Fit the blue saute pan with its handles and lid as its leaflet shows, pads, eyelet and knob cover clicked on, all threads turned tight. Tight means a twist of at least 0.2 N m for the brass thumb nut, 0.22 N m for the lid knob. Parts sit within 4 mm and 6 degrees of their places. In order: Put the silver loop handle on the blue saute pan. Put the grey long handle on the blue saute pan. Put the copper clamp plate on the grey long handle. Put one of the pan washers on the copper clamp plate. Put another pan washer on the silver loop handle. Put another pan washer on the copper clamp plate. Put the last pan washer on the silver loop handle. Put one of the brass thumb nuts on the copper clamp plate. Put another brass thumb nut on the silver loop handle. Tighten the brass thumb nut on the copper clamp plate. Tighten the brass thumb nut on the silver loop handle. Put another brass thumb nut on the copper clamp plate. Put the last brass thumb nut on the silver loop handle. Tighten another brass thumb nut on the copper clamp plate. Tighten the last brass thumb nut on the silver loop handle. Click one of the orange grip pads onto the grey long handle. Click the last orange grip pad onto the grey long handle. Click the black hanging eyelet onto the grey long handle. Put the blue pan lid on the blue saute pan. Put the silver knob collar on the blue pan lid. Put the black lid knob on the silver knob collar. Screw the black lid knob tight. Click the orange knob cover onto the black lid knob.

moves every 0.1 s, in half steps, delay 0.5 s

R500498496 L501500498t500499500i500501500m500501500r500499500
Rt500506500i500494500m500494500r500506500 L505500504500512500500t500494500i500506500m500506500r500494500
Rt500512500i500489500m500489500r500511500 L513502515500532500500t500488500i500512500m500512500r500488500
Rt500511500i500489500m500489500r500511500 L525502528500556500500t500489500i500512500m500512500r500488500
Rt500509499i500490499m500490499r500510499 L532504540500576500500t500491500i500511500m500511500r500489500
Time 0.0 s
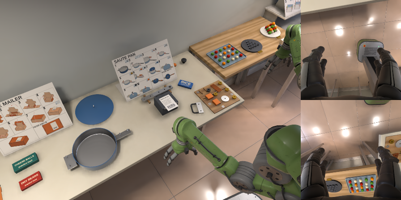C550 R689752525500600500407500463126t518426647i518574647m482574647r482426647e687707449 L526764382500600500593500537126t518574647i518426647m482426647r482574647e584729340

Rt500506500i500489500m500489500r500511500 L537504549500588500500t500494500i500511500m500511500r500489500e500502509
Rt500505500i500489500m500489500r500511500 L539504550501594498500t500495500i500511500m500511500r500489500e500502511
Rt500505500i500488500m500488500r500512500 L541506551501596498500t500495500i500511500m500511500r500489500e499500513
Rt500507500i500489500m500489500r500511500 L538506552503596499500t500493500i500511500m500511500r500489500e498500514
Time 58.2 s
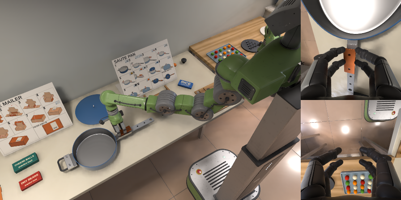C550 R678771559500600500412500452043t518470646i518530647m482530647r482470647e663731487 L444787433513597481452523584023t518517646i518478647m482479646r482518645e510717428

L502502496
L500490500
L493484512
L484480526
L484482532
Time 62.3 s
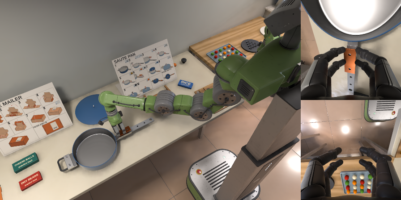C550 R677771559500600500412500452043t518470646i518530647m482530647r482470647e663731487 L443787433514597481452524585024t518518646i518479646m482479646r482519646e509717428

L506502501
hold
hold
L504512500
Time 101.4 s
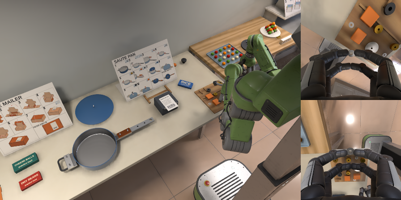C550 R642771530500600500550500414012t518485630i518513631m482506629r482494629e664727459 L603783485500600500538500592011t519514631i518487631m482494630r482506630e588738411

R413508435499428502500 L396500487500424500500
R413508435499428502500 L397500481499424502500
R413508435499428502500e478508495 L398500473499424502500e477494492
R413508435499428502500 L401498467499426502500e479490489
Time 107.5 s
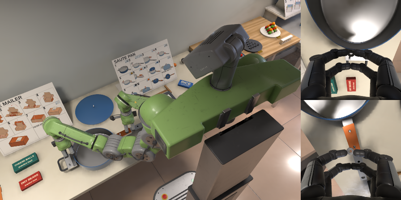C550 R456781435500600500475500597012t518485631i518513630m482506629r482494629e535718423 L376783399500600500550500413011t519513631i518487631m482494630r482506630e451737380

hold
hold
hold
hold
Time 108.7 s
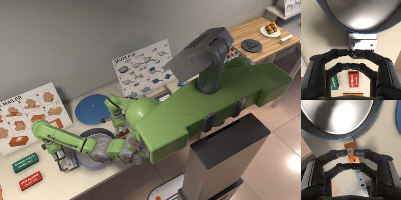C550 R446783432500600500475500597012t518485631i518513630m482506629r482494629e522719419 L366784397500600500550500413011t519513631i518487632m482494630r482506630e439738377

Lt500497498i500507495
hold
hold
hold
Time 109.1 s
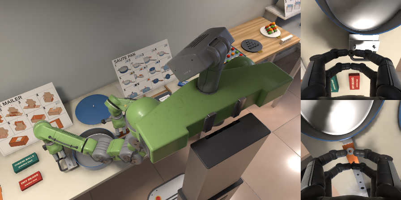C550 R445785433500600500475500597012t518485631i518513630m482506629r482494629e522720420 L366787397500600500550500413011t519513631i518487632m482494630r482506630e439738377

hold
R504496500 L507496499
hold
hold
hold
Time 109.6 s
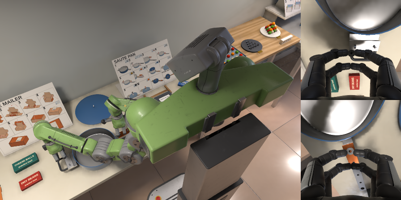C550 R445786433500600500475500597012t518485631i518513630m482506629r482494629e522720420 L366787397500600500550500413011t519514631i518488631m482494630r482506630e439739377

R512506499502500501500 L511502494
R521512496 L519508491
R519516495 L517512492
R510514498 L509512495
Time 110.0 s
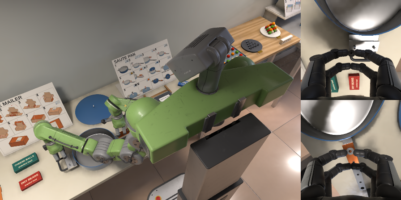C550 R445785433500600500475500597012t518485631i518513630m482506629r482494629e522720420 L366787397500600500550500413011t519514631i518488630m482494630r482506630e440739377

R503516499 L503516497i501506497
R500518500 L500518500
R500520500 L502520501
R503522499 L503520499
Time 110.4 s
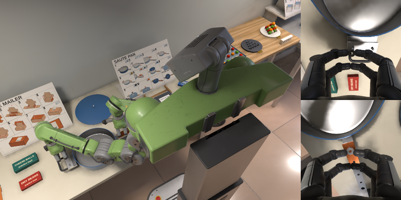C550 R447787433500600500475500597012t518485631i518513630m482506629r482494629e524721419 L368788396500600500550500413011t519514631i518488630m482494630r482506630e441740376

hold
R504504500 L503502499
hold
hold
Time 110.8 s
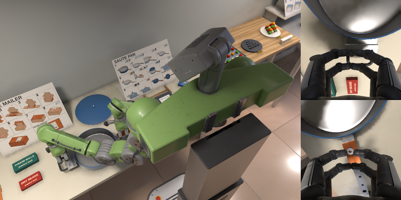C550 R448791433500600501475500597012t518485631i518513630m482506629r482494629e524723419 L369791396500600500550500413011t519514631i518488630m482494630r482506630e442741376

R503498499i500496499m500497499 Lt500497498i501504498m500503498r500497498
Rt500501500i500498500m500499500r500501500 Lt500499499i500502499m500501499r500499499
Rt500499500i500501500m500501500r500499500 Lt500501500i500499500m500499500r500501500
Rt500498500m500501500 Lt500502500i500498500
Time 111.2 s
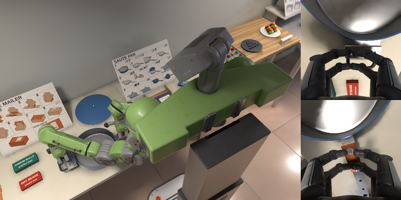C550 R448794433500600500475500597011t518485631i518513630m482506629r482494629e524724419 L369794396500600500550500413011t519514631i518488631m482494630r482506630e443742376

Rt500497500i500503500m500502500r500498500 Lt500502500i500497500m500498500r500502500
Rt500495500i500506500m500510500r500491500 Lt500505500i500494500m500490500r500510500
Ri500506500m500511501r500489501 Li500494500m500489501r500511501
Rt500498500i500504500m500512501 Lt500502500i500496500
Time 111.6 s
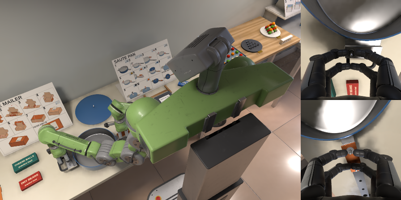C550 R448794433500600500475500597011t518486631i518513631m482506630r482494630e524724419 L368794396500600500550500413011t519514631i518488631m482494630r482506630e443742376

Rm500509501
Rm500504500 Lm500498500r500502500
R503494499m500499500 L503494499
R503476499m500498500 L503478499
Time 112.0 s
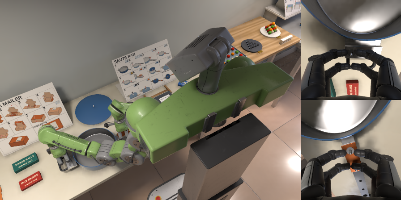C550 R448794433500600500475500597016t518483631i518515630m482509630r482490630e524724419 L368794396500600500550500413017t519517631i518485631m482490630r482510630e443742376

R503456499 L503460499
R503440499500508500500 L503452499
R508434501501522498500t500497500i500503500m500502500r500497500 L504456500t499502500i500498500m500498500r500502500
R530436517502548496500t500492500i500508500m500508500r500491500 L504472500
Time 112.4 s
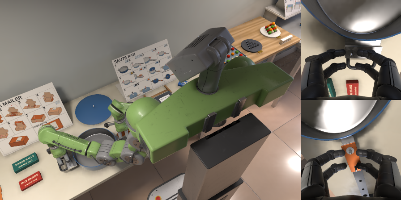C550 R448794433500600500475500597022t518481631i518519630m482521631r482481631e524724419 L369794396500600500550500413023t519519631i518481631m482482631r482518631e443742376

R554446537502574496500t500487502i500514502m500514502r500486502
R582464558502592495500t500486507i500517509m500517509r500483509
R602480571505598493500t500484514i500515514m500515514r500485514
R616492579505600493500t500489512m500509511r500491511
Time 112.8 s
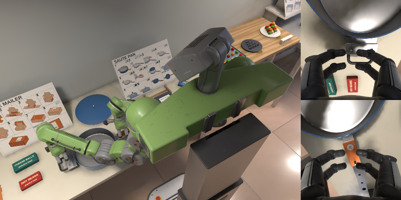C550 R448786433500600501476499597022t518481631i518519630m482519631r482481631e525721419 L368788396500600500550500413023t519519631i518481631m482481631r482519631e442741376

R618498580507598494500i500506507m500506507r500494507
R617500582507598494500m500503503r500497503
R617502582509598495500t500500501i500502502
R617502582510598493500 L501498498
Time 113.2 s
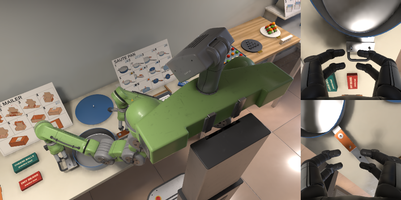C550 R458775440502600501524498597047t518468634i518532634m482532634r482468634e532720421 L369785396500600500550500413026t518521631i518479631m482479631r482521631e441739376

R620502581511596494500t500499500
R617500582511596494500t500499500
R619502583512596497500
R619500583514596497500
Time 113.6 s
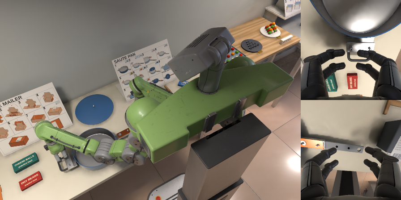C550 R481774456505600502581494558070t518457646i518543646m482543646r482457646e547725423 L369785396500600500550500413026t518521631i518479631m482479631r482521631e441739376

R620502581515596496500
R617500582515598496500
R617500582517598496500
R620500579519596497500
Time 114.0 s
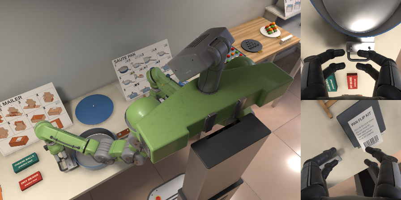C550 R505774473509599503599491492071t518457646i518544647m482544646r482456646e559728424 L369785396500600500550500413026t518521631i518479631m482479631r482521631e441739376

R625502572519596497500
R629500563520598500500
R633500554522598499500
R638500543522596499500
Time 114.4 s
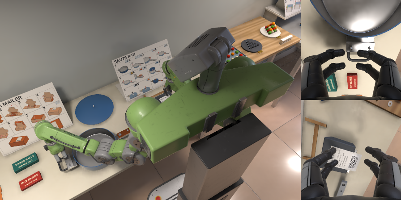C550 R529774490513599505570494429072t518456646i518544647m482544646r482456646e565731426 L369785396500600500550500413026t518521631i518479631m482479631r482521631e441739376

R640500533522596499500
R642500525523596502500
R642500521524594500500
R644500520524594500500
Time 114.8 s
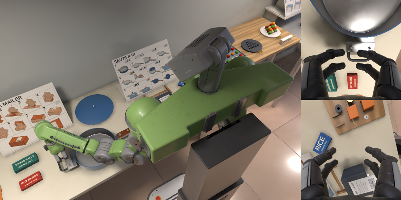C550 R555774505517598506507505400072t518456646i518544647m482544646r482456646e568735432 L369785396500600500550500413026t518521631i518479631m482479631r482521631e441739376

R642500521526594500500
R640502520528594501500
R634510517528594501500
R618526515528594501500
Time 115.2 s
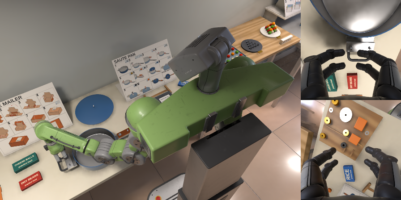C550 R583774513521597507442519421072t518456646i518544647m482544646r482456646e575739436 L369785396500600500550500413026t518521631i518479631m482479631r482521631e441739376

R593542512528588501500
R556552507523570502500
R525552502519550502500
R510534498511528500500
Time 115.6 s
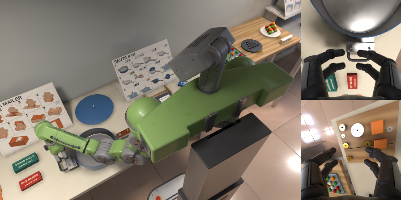C550 R612774517525596509406527479072t518456646i518544647m482544646r482456646e583743442 L369785396500600500550500413026t518521631i518479631m482479631r482521631e441739376

R502512496
hold
hold
hold
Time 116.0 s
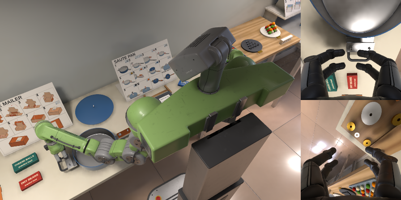C550 R631782520529595509412523541072t518456646i518544647m482544646r482456646e589746445 L369785396500600500550500413026t518521631i518479631m482479631r482521631e441739376

hold
hold
R501502498 L499500497
hold
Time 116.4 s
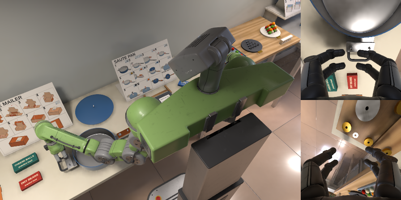C550 R632786520530595510417521552072t518456646i518544647m482544646r482456646e589748444 L369785396500600500550500413026t518521631i518479631m482479631r482521631e441739376

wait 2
R500516500
R498534504
R499540502
R498532499
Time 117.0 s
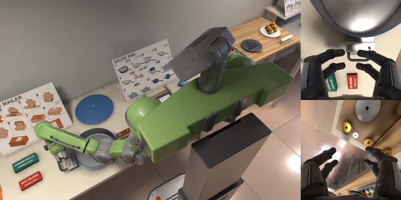C550 R632786520530595510417521552072t518456646i518544647m482544646r482456646e589748444 L369785396500600500550500413026t518521631i518479631m482479631r482521631e441739376

R492516492
R485508485
R480508480
R479506478i500503500
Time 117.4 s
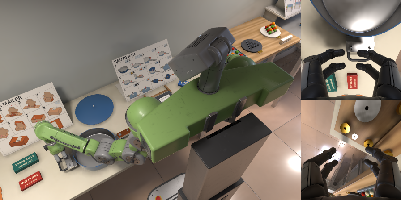C550 R632790520530595510417521552072t518456646i518544647m482544646r482456646e588749444 L368785396500600500550500413026t518521631i518479631m482479631r482521631e441739376

R478506480
R480506480i500505500
R480506480i500506501
R480504480i500507501
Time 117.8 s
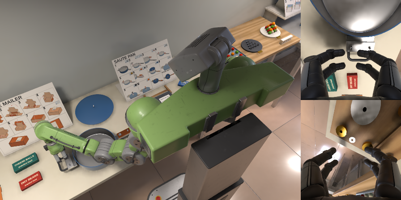C550 R630793520530595510417520553069t518456646i518542646m482544646r482456646e587750442 L368785396500600500550500413026t518521631i518479631m482479631r482521631e441739376

R486492487i500507501
R494482493i500507501
R501472498i500504500
R501472498i500498500
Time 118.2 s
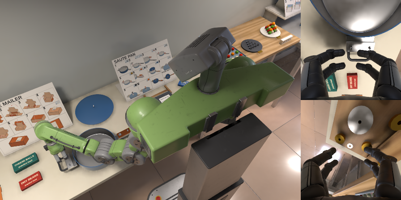C550 R626793516530595511417520553068t518456646i518541646m482544646r482456646e585752438 L368785396500600500550500413026t518521631i518479631m482479631r482521631e441739376

R503482499
R501494498i500497500
hold
hold
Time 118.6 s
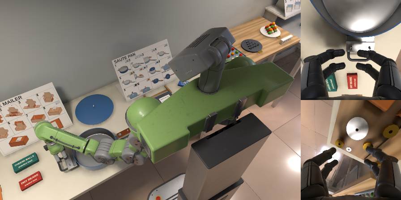C550 R623792514530595510417520552074t518456646i518547647m482544646r482456646e584752436 L368785396500600500550500413026t518521631i518479631m482479631r482521631e441739376

R518512508495500517500t500503496i500498497m500497496r500503496
R535522515488500536500t500507491i500492490m500492489r500508489
R540524518486500542500t500511487i500488484m500488485r500512485
R537522516488500538500t500511488i500489487m500489488r500511488
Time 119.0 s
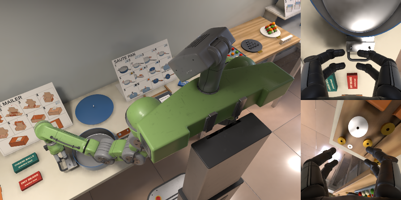C550 R623788514530595510417521552073t518456646i518545647m482544646r482456646e584752437 L368785396500600500550500413026t518521631i518479631m482479631r482521631e441739376

R522512510494500524500t500508493i500490493m500490494r500510494
R508502501i500490498m500490498r500510498
R500498496500500500500t500502499i500494499m500495499r500505499
Rt500504500i500495500m500495500r500505500
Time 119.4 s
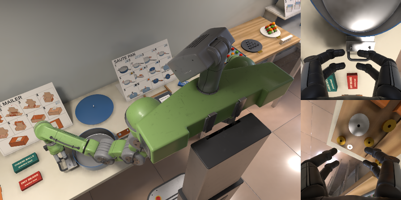C550 R627791516514599505415510552061t518462640i518538641m482537640r482463640e589749442 L368785396500600500550500413026t518521631i518479631m482479631r482521631e441739376

Rt500506500i500497500
Rt500504500i500499500m500500501r500500501
Rt500504499i500497499m500498499r500502499
Rt500501500i500499500m500499500r500501500
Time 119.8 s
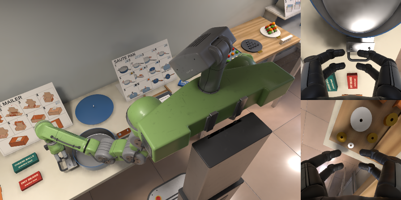C550 R630794518500600500414500551038t518472631i518525631m482524631r482476631e596744450 L369785396500600500550500413026t518521631i518479631m482479631r482521631e441739376

R501500498t500500499i500498499m500497499r500503499
Rt500502499i500495498m500494498r500506498
Rt500501500i500500501m500501500r500499500
Ri500501501m500502501r500498501
